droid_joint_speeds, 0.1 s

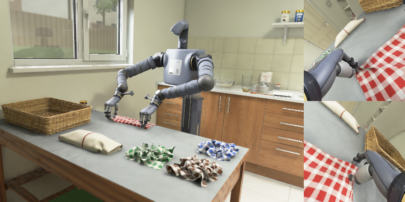R joints 59 39 -83 97 26 -53 61, 591 -117 28, 11 3 -99, 96 24 11, 36, tips 15 21 125, 24 72 126, 7 72 125, -10 40 66, -22 39 60. L joints 68 41 -104 112 15 -73 99, 524 144 23, 15 2 -99, -98 -11 -15, 0, tips 15 -38 125, 25 -49 125, 7 -52 127, -10 -43 56, -22 -42 51. Torso joints 710. Base. Camera 1388 1188 463, -65 -73 -21, -75 66 4

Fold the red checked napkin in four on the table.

[0.08, 0.15, 0.10, 0.29, 0.05, -0.10, -0.03, 0.57, -0.001, -0.012, 0.000, 0.000, 0.010, 0.000, 0.000, 0.014, 0.000, 0.000, 0.000, 0.000, 0.000, 0.000, 0.000, 0.00, 0.00, 0.00, 0.01, 0.00, -0.01, 0.00, 1.00, 0.000, 0.000, 0.000, 0.000, 0.000, 0.000, 0.000, 0.000, 0.000, 0.000, 0.000, 0.000, 0.000, 0.000, 0.000, -0.001, 0.000, 0.000, 0.00]
